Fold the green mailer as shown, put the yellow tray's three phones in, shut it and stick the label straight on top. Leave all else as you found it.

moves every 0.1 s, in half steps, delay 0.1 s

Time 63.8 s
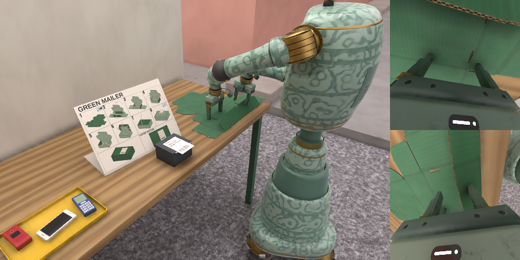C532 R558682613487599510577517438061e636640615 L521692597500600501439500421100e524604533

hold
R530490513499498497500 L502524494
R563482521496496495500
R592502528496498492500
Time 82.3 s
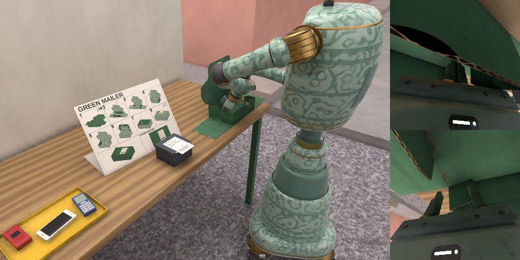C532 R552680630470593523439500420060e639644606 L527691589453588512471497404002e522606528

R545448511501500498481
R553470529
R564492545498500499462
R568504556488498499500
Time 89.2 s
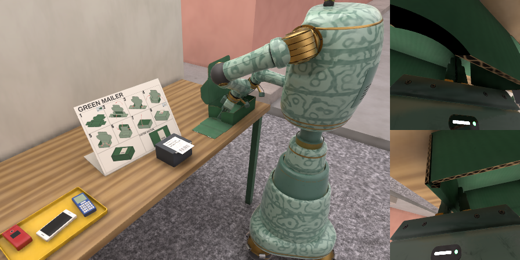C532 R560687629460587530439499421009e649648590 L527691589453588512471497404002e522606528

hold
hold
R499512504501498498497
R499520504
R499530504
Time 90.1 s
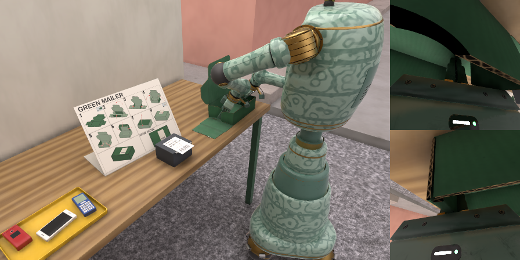C532 R560690629461587530439500421010e649648590 L527691589453588512471497404002e522606528

R498530506
hold
hold
L495504504500500500500
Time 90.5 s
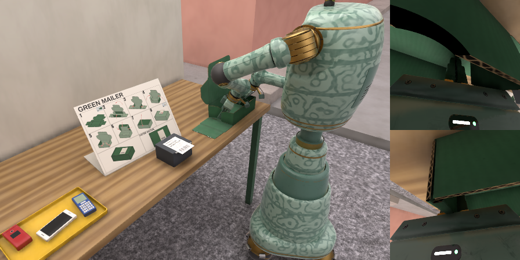C532 R561690629462587530439500421010e649648590 L527691589453588512471497404002e522606528

hold
L497504505
hold
L498502503500500500500
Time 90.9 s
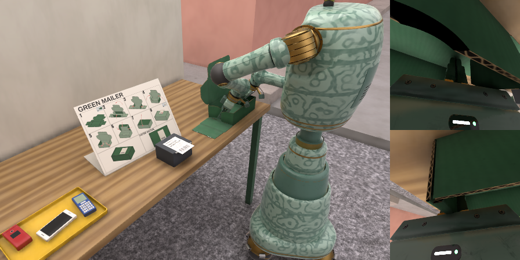C532 R561690629462588529439500421010e649648590 L527691589454588511471497404002e522606528

hold
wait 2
R497528508503498502490 L498502503500500500511
hold
hold
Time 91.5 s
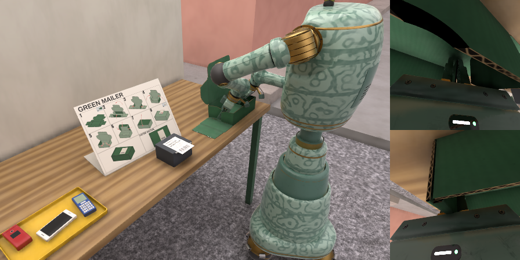C532 R561690629462588530439500421009e649648590 L527691589454588511472497404013e522606528

hold
L498500503499504497505
R497522508 L492492504498518484500
R497518508 L492484509496528473506
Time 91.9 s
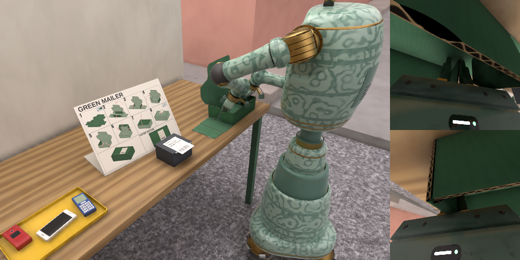C532 R561690629462588530438500421009e649648590 L526690589458590513466498406018e520604526

L506478516492534476500
L525476527494536484500
R498518506502498504500 L524480540498532496500
L511488551502524504500
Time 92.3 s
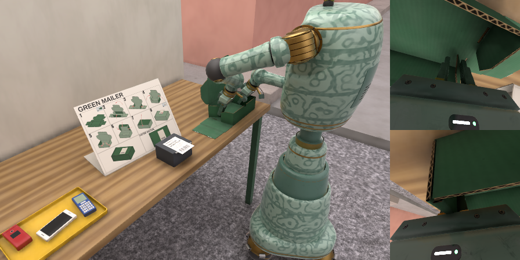C532 R561690629462588529439500421009e649648590 L530685594473595518444500417024e518599525

L497494551504512508500
L490498544506504506500
L492500526
L496496507
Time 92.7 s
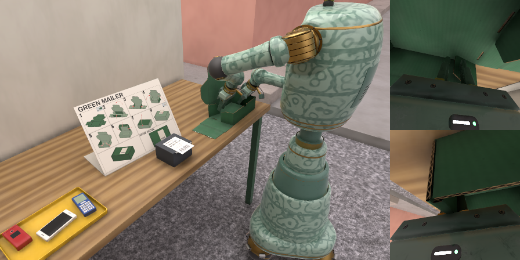C532 R561690629462588529439500421009e649648590 L529684603471593523439500420024e520600530

L501472484e483476489
L506448466
L507436457
L502440451500500500506
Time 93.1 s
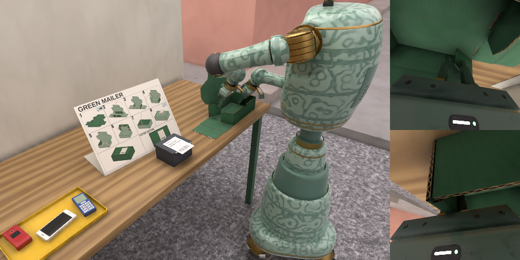C532 R560690629462588529439500421009e649648590 L530675597470593523439500421024e515593525

L481464434
L464490418497498498506
L453504408492498490500
L453506408490500483504e479478409
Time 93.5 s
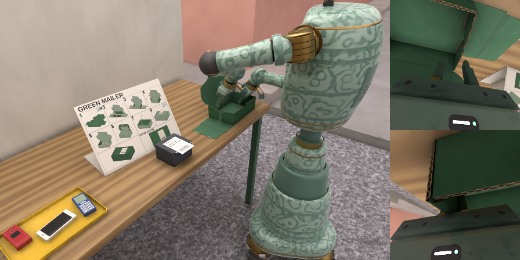C532 R560690629462588529439500421009e649648590 L524670580473594521440501420036e509589509

L454510411487500479500e484474412
L456520415488500478500e493484421
L457540425488500478500
L458558433488500478500
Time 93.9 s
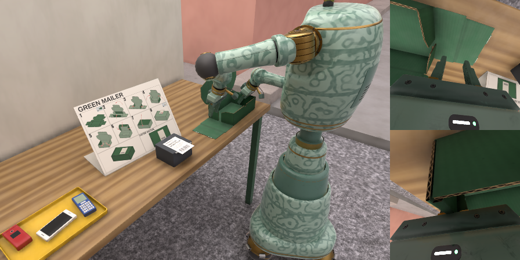C532 R560690629462588529439500421009e649648590 L514675562488598514439504420040e507586492

L462574445486502478500
L466578458487502479500
L477560473491500484500
L487536484496500492500
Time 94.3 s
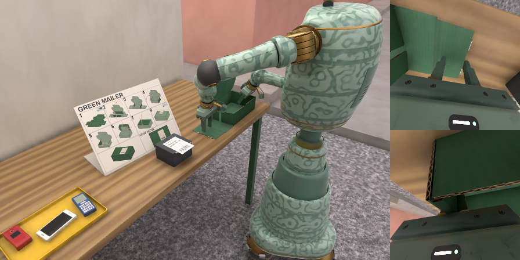C532 R560690629462588529439500420009e649648590 L507689552503600506440506420040e509592490

L493526496
L497522501
L501514503
hold
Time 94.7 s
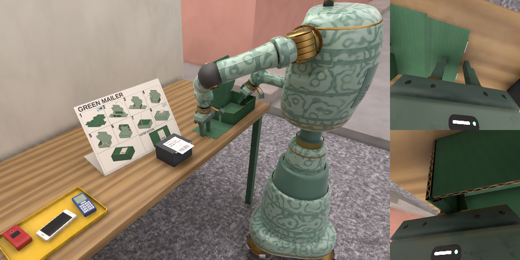C532 R560690629462588529439500420009e649648590 L507692551503600505440506420040e509593491

hold
R498520506 L500508507504500498500
R498524506 L503502514506500494500
L507502519506500494500
L510502521
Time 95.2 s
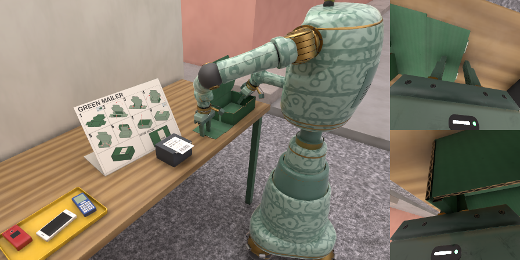C532 R560690629462588529439500420009e649648590 L507692552505600506440508420041e509594491

L508500517
L504494512
L505484513
L507474514
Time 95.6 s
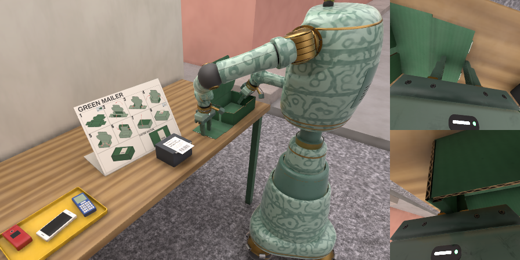C532 R560690629462588529439500421009e649648590 L507691553505600506440508420042e509593492

L510468517
R498524506 L513466521
L517464526
L520464528
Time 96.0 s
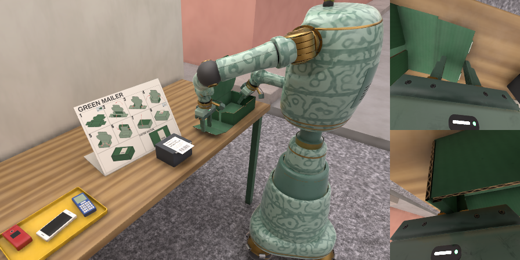C532 R560690629462588529439500421009e649648590 L508685555505600506440508420042e508589491

L524468533
L520474531504500498478e497484512
L494486494506500494500
L470506458508500491477
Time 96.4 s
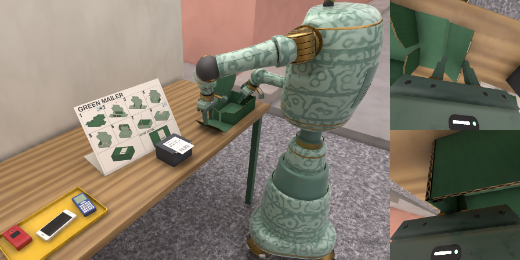C532 R561690629462588529439500421009e649647590 L511677558504600507440508420021e507585491

L452530436506500494500
L458546445507500497500
L477560473505500496500
L492562497504500498500
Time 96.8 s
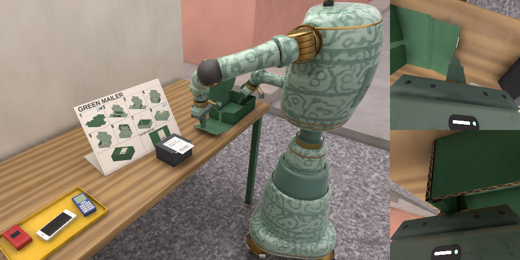C532 R561690629462588529439500420009e649647590 L503685547508599511440514421000e509590482

L499542504
hold
L499502502500500500500
hold
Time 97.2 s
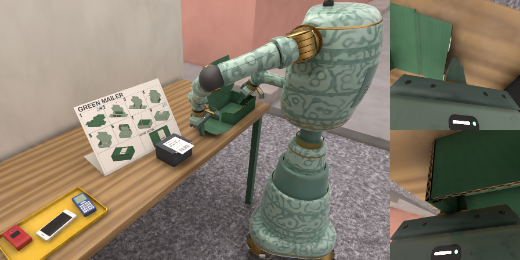C532 R560690629462588529439500420009e649647591 L503692547509599513441516421000e510593484

L498500503
hold
hold
L499500502
hold
L499500502
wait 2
L510490514512500489500
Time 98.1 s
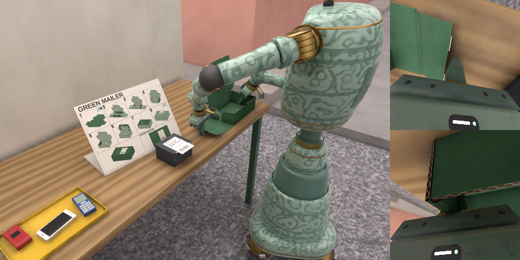C532 R560690629462588529440500420009e649647591 L503691547509599513440516421000e510593484

L520480528523500480500
L526480537530500477500
L530488545530500477500
L540508556525500481500
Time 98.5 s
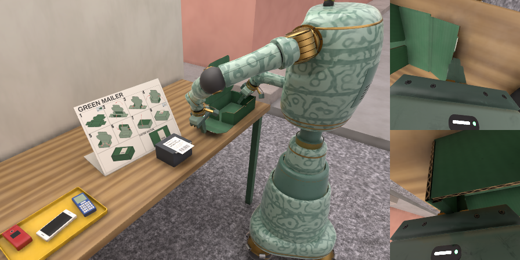C532 R561690629462588529440500420009e649647591 L505687550521594528444535425000e512594479

L538526555518500488500
L526520540513500492500
L519506529508500496500
L515482527511498498500e497496501
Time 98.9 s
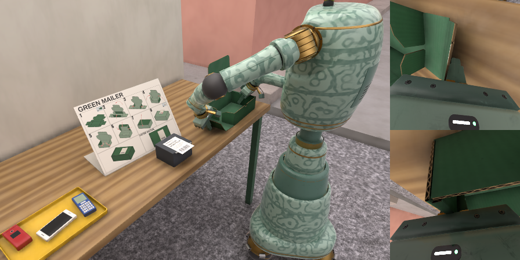C532 R560690629462588529440500420009e649647591 L513690560530587540448550431000e513600482

L515460532518494498510
L518446538524490500506
L522442546525488502537
L520460545525484505500
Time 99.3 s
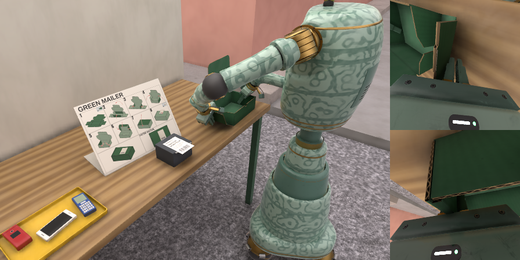C532 R560690629462588529440500420009e649648591 L517682567527580553452559436002e513597478

L514478541527482506540
L515486542525482505526
L520484545523484506515
L527480550519486508500e524548490
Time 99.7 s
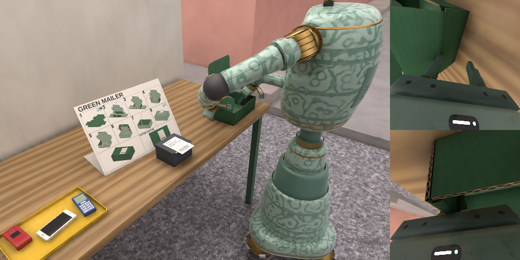C532 R560690629462588529440500420009e649648591 L520676576516570570456568441059e514599477

L525474548517484511503e543576479
L522476546512482515500
L515480542505484518500
L508500532490490522500
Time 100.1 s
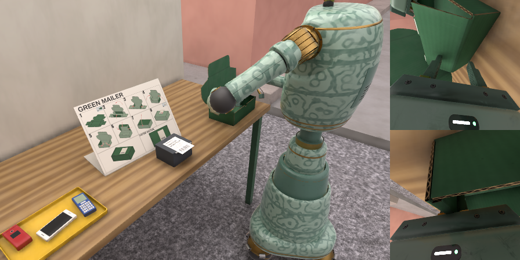C532 R561690629462588529440500420009e649648591 L526671585501563577457570443060e522614474

L504526519473496525493
L501540513464498529500
L501546510460500531483
L498548506457500531500
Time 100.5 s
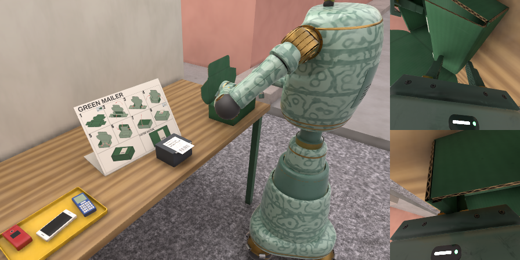C532 R561690629462588529439500421009e649648591 L526674586484576563448548429044e524619483

L503544507457502529494e508520573
L498546503458502527500e511518573
L498546503459502528490e518522573
L496544502471502521500
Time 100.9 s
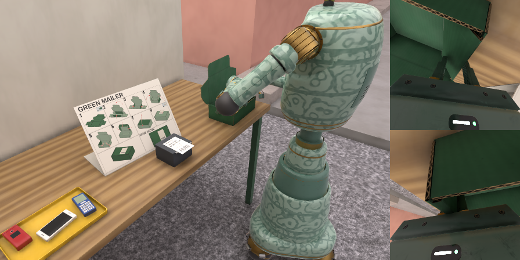C532 R561690629462588529439500421009e649648591 L525682586462586535441506420029e527624498

L501542503487502505490
L497532498497502498471
L496520495
L500510500
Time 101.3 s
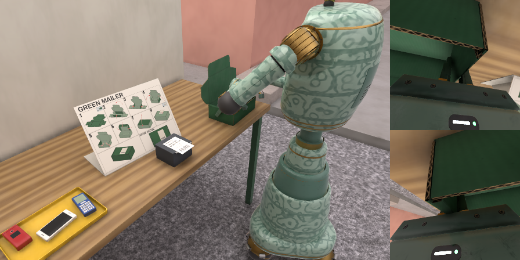C532 R561690629462588529439500421009e649648591 L524686584459586530440500420009e528624499

L500506500
L500504500
hold
hold
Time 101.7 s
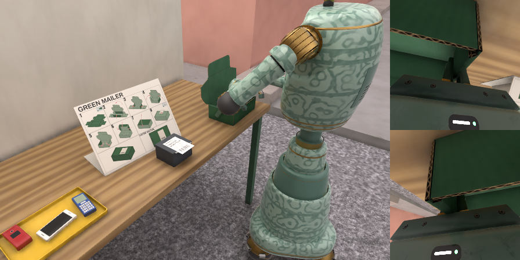C532 R561690629462588529439500421009e649648590 L524686584459586530440500420008e528624499

L499512497499500497508
L496520495
L496528495498502499508
L496536495
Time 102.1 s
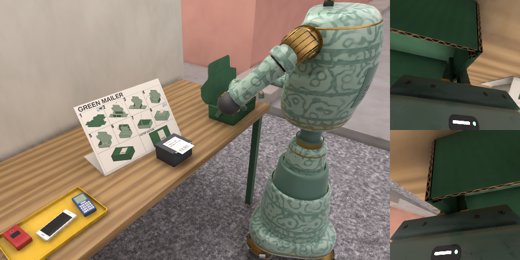C532 R561690629462588529439500421009e649648590 L524686584459586531440501420010e528625498

L496536495497500498500
L496536495
L496534495
hold
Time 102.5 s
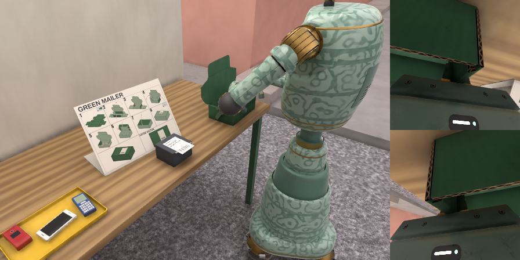C532 R561690629462588529439500421009e649648591 L524689584460587530440500420010e529625499

hold
hold
R497520501502498504515 L495522497501502503514
R497516501502498504521 L495516497501502503520
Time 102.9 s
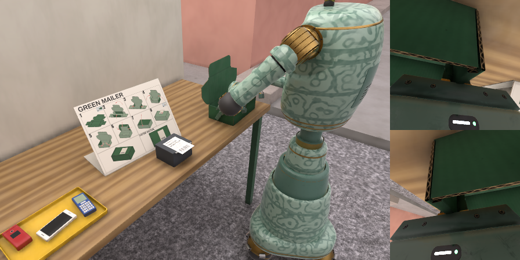C532 R561690629462588529439500421009e649648590 L524689584461587530440500420010e529625499

R497506501 L493508496
R500492500504500505500 L494494494e493494493
R514464490 L508464484e490490483
R529434479e527500477 L528434473e491488474
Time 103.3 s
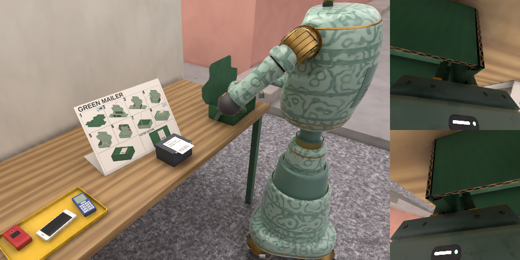C532 R561689629462588529440500420030e650648589 L524688583461587530440500420030e527625497

R539418471e528498483 L538418468e492488476
R543422476e528500495 L531424465498500499503
R556450514502500504500e546502514 L493450449493500496500
R572478554504500505500e568502531 L454478428491498492503
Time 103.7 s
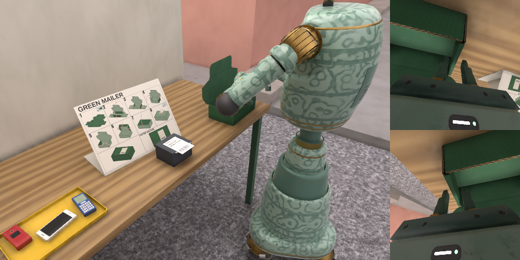C532 R569673624460586530440500420030e658648587 L530672577461587531440501420033e525621491

R582490572504500505500e581496540 L435490418491498489500
R582490575506502506500e583490541 L433492416491500489503
R582490575506502506500 L433492416491500489500
R582492575506500506500 L435494418491498489503
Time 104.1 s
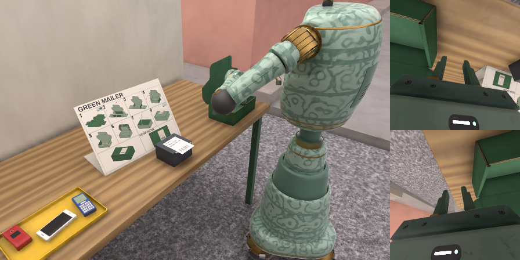C532 R586670639456583534439500421030e675647596 L517669560468591525440501420039e520609473

R581492574506500506500 L434494419491498489500
R581492574506502506500 L434494419491498489503
R581490574506502506500 L434494419491498489500
R581490574506502506500 L434494419491498489500
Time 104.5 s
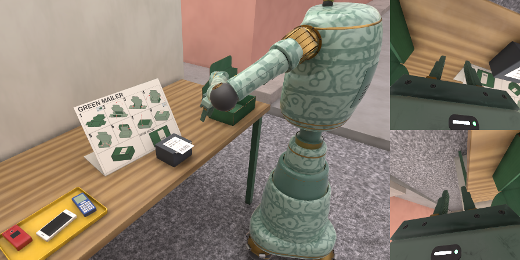C532 R604669655453580537438500421030e694639603 L503668543475595519442501419045e520598460

R581492574506502506500 L434494419491498489500
R574492569506502506500 L434494419491498489505
R547496544 L434494419491498489500
R518498517 L434494419491500489503
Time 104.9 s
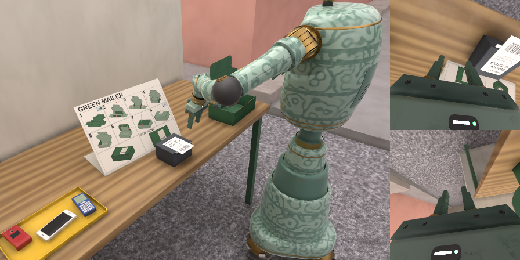C532 R620667670450576540437500422030e707630608 L488666525483598512443501418050e521590453

R502500501500500500500 L432496418491500489500
L432496418491498489503
L434494419491498489500
L434492419491498489503
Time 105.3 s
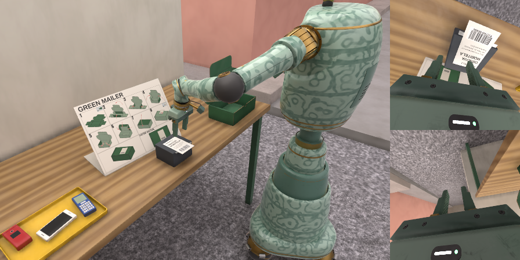C532 R621667671449576540438500422030e707630608 L474665508492600506443501418056e522587451

L434492419491498489500
L439494425491498492500
L461496454493500496500
hold
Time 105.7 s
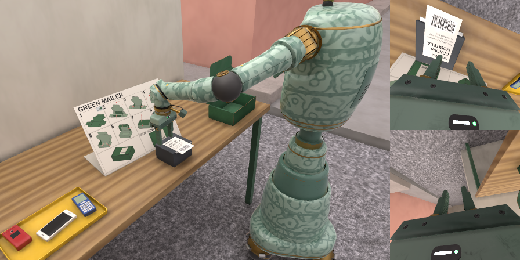C532 R621667671450576540438500422030e707630608 L461664492500600501444501417059e520588455

L500500500
hold
L501500498500500500500
hold
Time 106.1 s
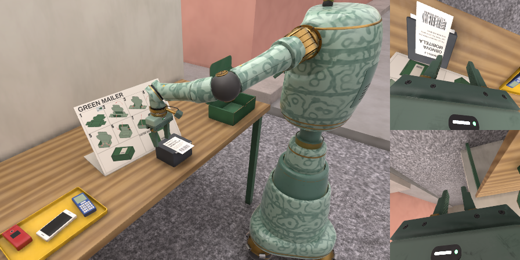C532 R621667671450576540438500422030e707630608 L460664491500600500444500417059e520588455

R501500498 L500500500
R504500498
hold
hold
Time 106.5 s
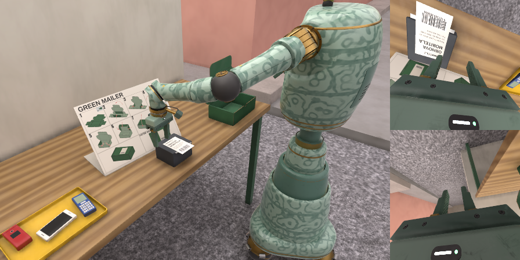C532 R621667671450576540438500422030e707630607 L460664491500600500444500417059e520588455

hold
B500501500
B501505500
B502511500
B503517500
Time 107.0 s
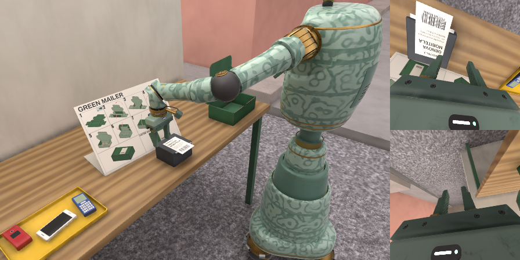C532 R621667670449576540438500422030e706630606 L460663491500600500444500417059e518588454

B504523500
B506528500
B507533500
B507538500
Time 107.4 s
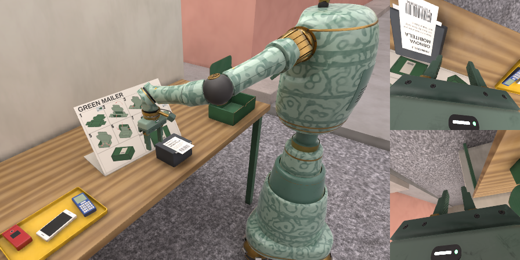C532 R612667663449576540438500422030e697630598 L451664484500600500444500417059e509588446

B508542500
B509546500
B510550500
B510554500
